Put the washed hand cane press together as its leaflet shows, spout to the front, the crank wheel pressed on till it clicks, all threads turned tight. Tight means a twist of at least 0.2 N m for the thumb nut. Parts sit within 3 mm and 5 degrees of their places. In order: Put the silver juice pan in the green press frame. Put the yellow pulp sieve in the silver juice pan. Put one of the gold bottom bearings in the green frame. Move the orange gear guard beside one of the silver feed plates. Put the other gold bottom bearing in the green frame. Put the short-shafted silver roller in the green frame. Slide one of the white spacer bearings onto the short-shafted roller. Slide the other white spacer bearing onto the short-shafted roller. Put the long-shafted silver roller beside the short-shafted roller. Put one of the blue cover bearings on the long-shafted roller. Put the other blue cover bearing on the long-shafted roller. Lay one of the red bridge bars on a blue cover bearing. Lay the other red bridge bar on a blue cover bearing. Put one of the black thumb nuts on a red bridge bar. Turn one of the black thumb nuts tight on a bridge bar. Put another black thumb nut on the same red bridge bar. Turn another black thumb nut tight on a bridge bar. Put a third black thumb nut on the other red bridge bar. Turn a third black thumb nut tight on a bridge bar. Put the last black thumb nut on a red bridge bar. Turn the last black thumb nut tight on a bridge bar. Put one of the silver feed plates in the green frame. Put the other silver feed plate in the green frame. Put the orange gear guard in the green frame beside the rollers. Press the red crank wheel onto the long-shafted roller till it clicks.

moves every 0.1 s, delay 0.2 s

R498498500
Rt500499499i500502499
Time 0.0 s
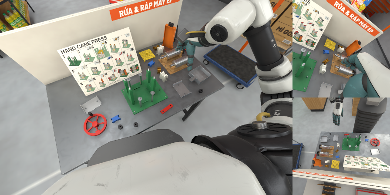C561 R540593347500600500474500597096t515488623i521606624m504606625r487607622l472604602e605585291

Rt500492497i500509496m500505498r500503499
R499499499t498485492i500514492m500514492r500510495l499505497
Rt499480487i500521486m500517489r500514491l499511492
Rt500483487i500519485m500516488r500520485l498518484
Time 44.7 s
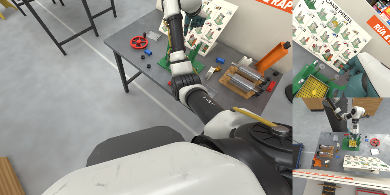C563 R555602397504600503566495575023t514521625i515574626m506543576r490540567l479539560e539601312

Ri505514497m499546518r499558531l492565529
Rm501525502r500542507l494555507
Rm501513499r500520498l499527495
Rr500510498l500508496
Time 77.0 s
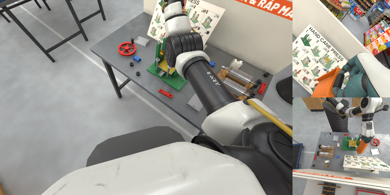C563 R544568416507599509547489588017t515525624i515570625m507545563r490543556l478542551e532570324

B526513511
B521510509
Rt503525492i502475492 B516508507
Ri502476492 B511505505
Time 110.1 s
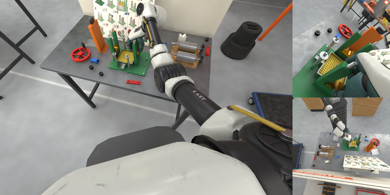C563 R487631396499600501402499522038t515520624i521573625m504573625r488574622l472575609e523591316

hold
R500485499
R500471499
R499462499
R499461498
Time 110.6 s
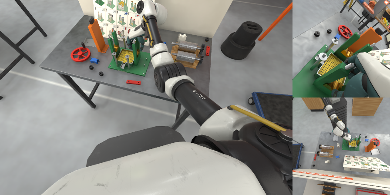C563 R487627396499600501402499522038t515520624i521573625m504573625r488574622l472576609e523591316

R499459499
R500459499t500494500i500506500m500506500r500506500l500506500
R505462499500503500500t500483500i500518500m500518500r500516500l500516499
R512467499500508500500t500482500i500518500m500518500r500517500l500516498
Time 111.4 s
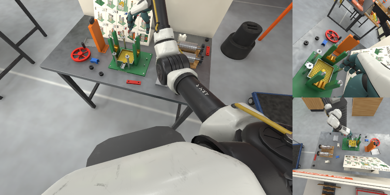C563 R495600396499600501407499537074t515502624i521591625m504591625r488592622l473590609e524585320

R545515500499528500500
R545517500500527500500
R546519500500527499500
R546520500500527499500
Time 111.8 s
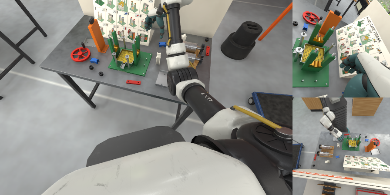C563 R514605397499600501429499571076t515501624i521592625m504592625r488593622l472594608e535596315

R545521501500527500500
R546521501500528500500
R546521500499528499500
R545520500500527499500
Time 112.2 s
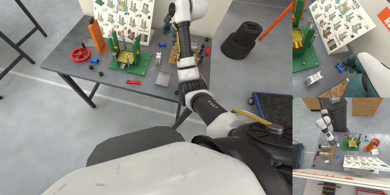C563 R535615398499600501464499593076t515501624i521592625m504592625r488593622l472594608e546605309

R545519500500527500500
R544518500500526500500
R538514500500523499500
R529509500500518499500
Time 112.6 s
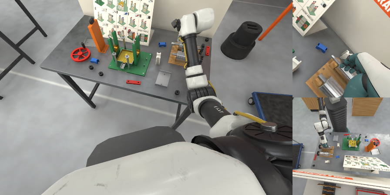C563 R556624399499600500505500600076t515501624i521592625m504592625r488593622l472594608e555610303

R515503500500510499500
R504500499
hold
hold
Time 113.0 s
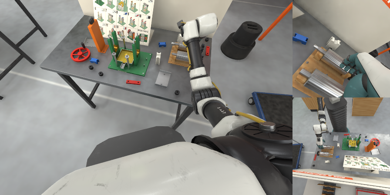C563 R566628400500600500527500596076t515501624i521592625m504592625r488593622l472594608e559610302

R499511498
R498526498
R498534497
R498533498
R499531498
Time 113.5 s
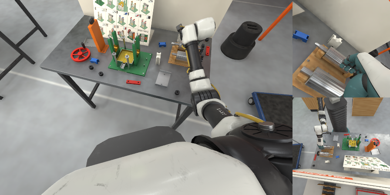C563 R566634399501600500527500596076t515501624i521592625m504592625r488593622l472594608e559612300

R500525499
R500514498
R499503498
hold
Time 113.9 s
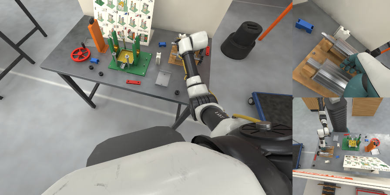C563 R566648399500600500527500596076t515501624i521592625m504592625r488593622l472594608e558615297

hold
Rt500507500i500494500m500494500r500494500l500495502
Rt500513500i500488500m500488500r500488500l500489502
Ri500488500m500488500r500488500l500488501
Rt500511500i500488500m500488500r500488500l500489500
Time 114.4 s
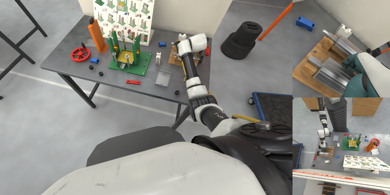C563 R566649399501600500527500596074t515502624i521591625m504591625r488592622l472593608e558615296

Rt500510500i500488500m500488500r500488500l500490499
Rt500510500i500501500m500501500r500501500l500501500
R499498498500500501500t500507499i499497499m500499499r500499499l500499500
Rt502526494i499488497m500495497r500496499l500498500
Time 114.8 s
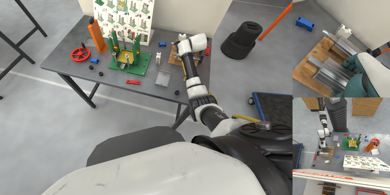C563 R566649399500600500526500596048t515515625i521578626m504578626r488579622l472579609e558615296

Rt504540486i499476494m501487496l500497500
Rt505544484i499474494m501485496r500493499l500496500
Rt505545482i499473493m501484496r500493499l500495500
Rr501492499
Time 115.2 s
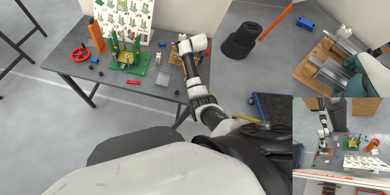C563 R566650399500600500526500597045t515518624i521577625m504578625r487579622l472580609e558615296

R499495499
R499488499l501494501
R499480499
R499470499
R499463498t504545482i500473493m500484496l500497500
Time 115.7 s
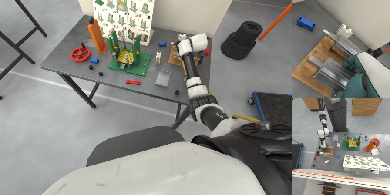C563 R565649399499600499526501597044t515518624i520577625m504578625r488579622l472579609e558615296

R499457499
R499462500
R498474501r500493499l500498500
hold
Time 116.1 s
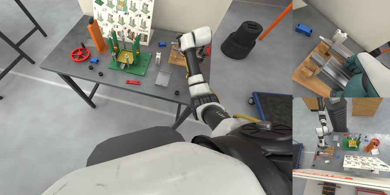C563 R565639398499600499526501596044t517517624i521577625m504577626r488578622l472577609e559613297

R500492500t502544483i499475494m501486496
hold
hold
Rt501543484l501498500
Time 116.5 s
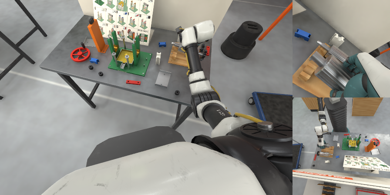C563 R565635398499600500526501596044t518518624i521577625m504577626r488577622l472576609e559612298

R499492498500500499500
R500492498
Rt500542484
hold
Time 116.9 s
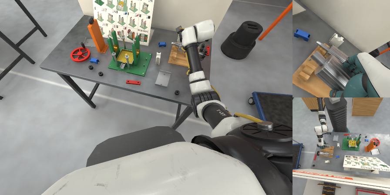C563 R565634398500600500526501596044t519517625i520577625m504576626r487577622l472575609e559612299

R499493498t499542485i500476494l500499500
hold
R500486499
R501474501500501498500
R502463502
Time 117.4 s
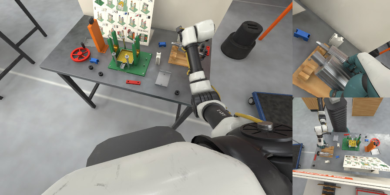C563 R566634398500600499526501596044t519517625i520577625m504576626r487577622l472575609e559612299

R502459503500502498500
R502466501
R500480500
hold
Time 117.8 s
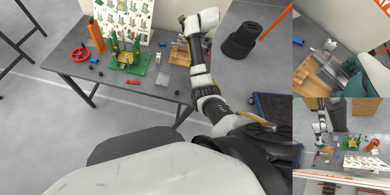C563 R567621400502600500529500596044t519517625i520577625m504576626r487577622l472575609e559608303

hold
Rt498542485
hold
R499493498
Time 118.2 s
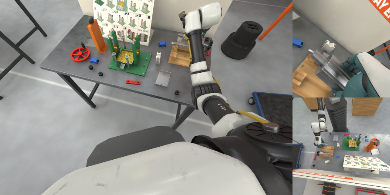C563 R567620400502600499529500596044t519517625i520577625m504576626r487577622l472575609e559607305

R499494498
hold
hold
hold
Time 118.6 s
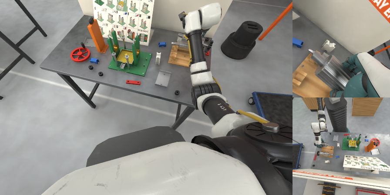C563 R567620400502600499529500596044t518517625i520577625m504577626r487577622l472575609e559607305

B500499503
B501496514
B502492529
B503488543
B505484554
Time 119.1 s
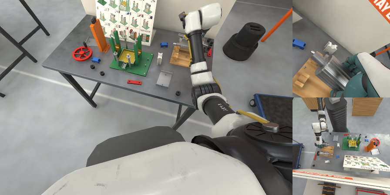C563 R567620400502600499529500596044t518517625i520576625m504577626r487577622l472575609e560607304

R499493499 B506482563
Rt498541485m500487496 B506481569
B506480571
B506480569
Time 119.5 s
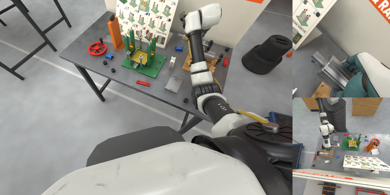C563 R567621400502600499529500596044t518517625i520577625m504577626r487577622l472575609e559607303

B505482564
B504485556
B504488544
B503491530
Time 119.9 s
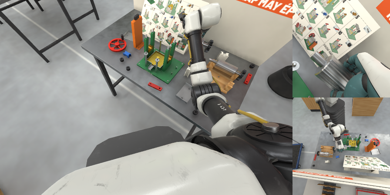C563 R567620400502600499529500596044t517517624i520577625m503577626r487577622l472576609e559607303

B501495515
hold
hold
hold
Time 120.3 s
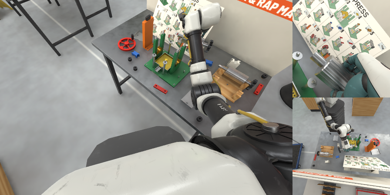C563 R567620400502600499529500596044t517517624i520577625m503577626r487577622l472576609e558607304

hold
hold
hold
hold
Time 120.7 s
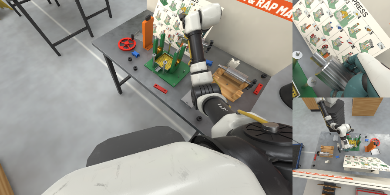C563 R567620400502600499529500596044t517517624i520577625m503577626r487577622l472576609e559607305

hold
R496478497500501499500
R491463496499502499500
R479451494498506499500t502542485
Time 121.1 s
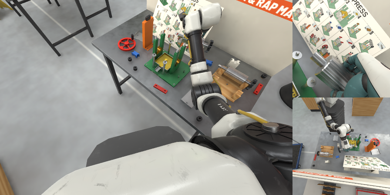C563 R567620400502600499529501596044t517517624i520577625m503577626r487577622l472576609e559607305

R465452490496510498500
R451459488495514497500
R443469486494517497500
R445484486494516497500
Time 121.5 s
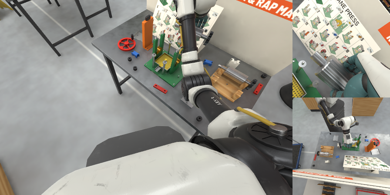C563 R557603397503600495540503592044t518517625i520577625m503577626r487577622l472575609e548601311

R456498487495513497500
R472513491496509498500
R487523495498504499500
R496530498
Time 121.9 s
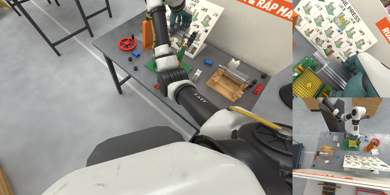C563 R537601392505599486559508580044t519517625i520577625m503576626r487577622l472575609e526595313

R499532499
R498533498
R498532498t498542485m501487496l501498500
R498527498
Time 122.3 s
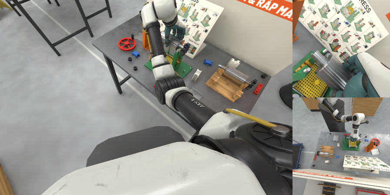C563 R535617391505599485561509579044t519517625i520577625m503576626r487577622l472575609e524601308

R499522499
R500509499
hold
hold
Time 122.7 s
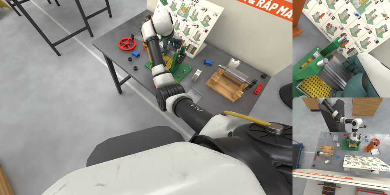C563 R534631391505599485561509579044t519517625i520577625m503576626r487577622l473575609e525607303

hold
R498498499500501499500
R498503499499501499500
R499506499499500499500t497542485l500499500
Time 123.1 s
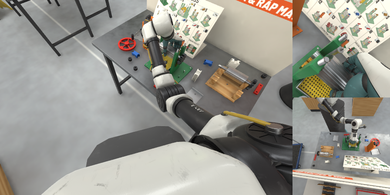C563 R534631391505599485561509579044t519517625i520577625m503576626r487577622l473575609e525607303

R500505499
R499504498
R499502498
R499498499
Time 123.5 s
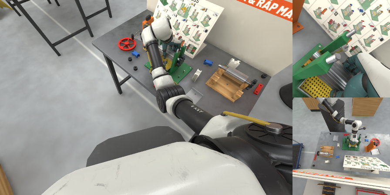C563 R534636391506599484561509579044t518517625i520577625m503576626r487577622l472575609e525608302

hold
hold
hold
hold
R499497498t497532490i500482496m501490497r501495499
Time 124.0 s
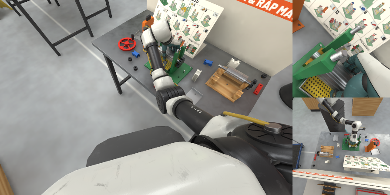C563 R534638391506599484561509579044t518517625i520577625m503576626r487577622l472575609e525608302

Rt499511498i500494499m500497499r500498500l500499500
R499496498500500500500t500499500i500501500m500501500r500501500l500501500
Rt500497500i500503500m500503500r500503500l500504500
R499496499t500495500i500505500m500505500r500505500l500506500
Rt498484499i500516500m500516499r500516499l501512500
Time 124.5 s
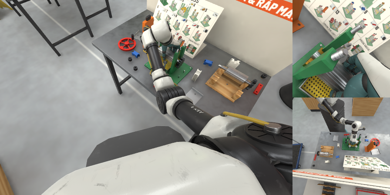C563 R534638391506599485561509579047t518516625i520578625m503577626r487578622l472575609e525609302

Rt497484499i501518500m500516499r500512499l501511500
Rt497491500i501511500m501508500r500507499
R500497498t498500500i501498500m501499500l500505499
R500485498i500494500
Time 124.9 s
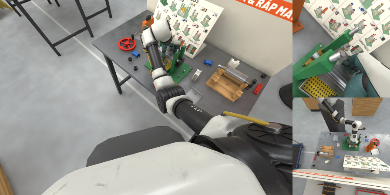C563 R534637392506599485561509579074t517503624i520593626m503591625r487591622l473588610e526608303

R499471498t500503500
R499462499
R499458499
R499457499
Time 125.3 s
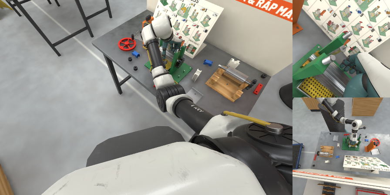C563 R535632392506599485561509579073t515502624i521591625m504591626r487591621l473592608e525607304

R499458498
R500458498
R502459499t500507500i500494500m500494500r500493500l500493501
R511465499t500513500i500488500m500488500r500487500l500491501
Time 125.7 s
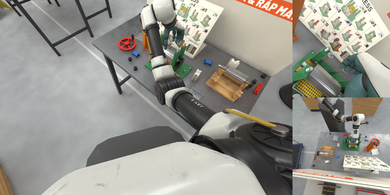C563 R534614392506599485561509579073t515503624i521591625m504590625r487591621l473592608e524601309

R523474498501499500500i500488500m500488500r500487500
R539488497502498501500t500504500i500498500m500499500r500495500l500496500
R552499497502497501500t501518498i500491499m500496499r500497500l500495500
R559508496502497501500t500499500i500499500m500499500
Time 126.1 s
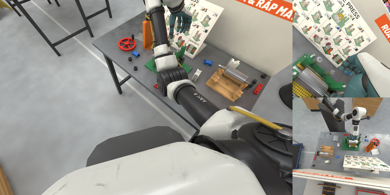C563 R540600392506599485561508579052t515513624i521581626m504580626r487580621l473584609e527595314

R560513497503497501500t501516498i500489499m500492499
R559517497503497501500t499495500i500501500m500498500
R559518496503497501500t500497500
R558519496503498501500t499492501
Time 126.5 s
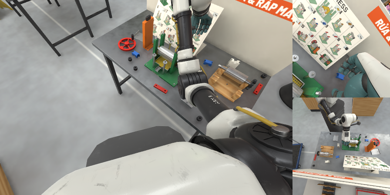C563 R564603391505599489557507582041t515521624i521576625m504577625r487577621l473579609e548601312

R558520497503498501500
R558521497503497501500
R559521497503497501500
R558521497503498501500
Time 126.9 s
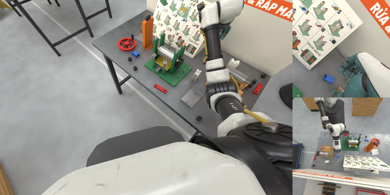C563 R590613391503600493553505584044t515518624i521576625m504576625r487577621l473579609e574603303

R558520497503498501500
R558519497503497501500
R557518497503497501500
R551515497503498500500
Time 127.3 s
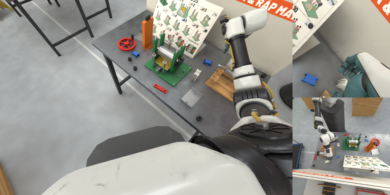C563 R616623390501600496550503587044t515517624i521576625m504576625r487577621l473579609e594597294

R540510497503499500500
R521504498502499500500
R506500498
hold
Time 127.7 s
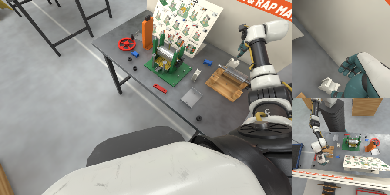C563 R638630390500600500547501589044t515517624i521576625m504576625r487577621l473579609e600591292

hold
hold
hold
R499499500
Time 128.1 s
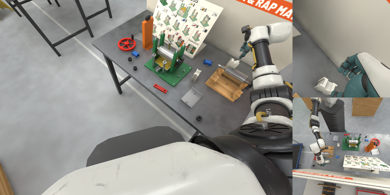C563 R640630390500600500546500589044t515517624i521576625m504576625r487577621l473579609e601590292

hold
hold
hold
R498509498
R498521498
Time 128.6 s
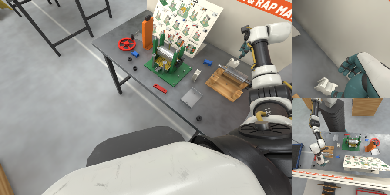C563 R640631390500600500546500589044t515517624i521576625m504576625r487577621l473579609e600590292

R498528498
R498528499
R498525499
R498520499500499499500
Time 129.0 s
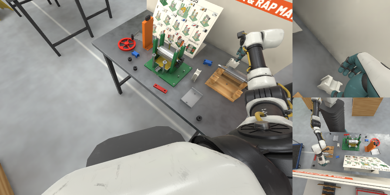C563 R640639390500600500546500589044t515517624i521576625m504576625r487577621l473579609e598593293

R499511498
R499502498500500500500
hold
R499497498
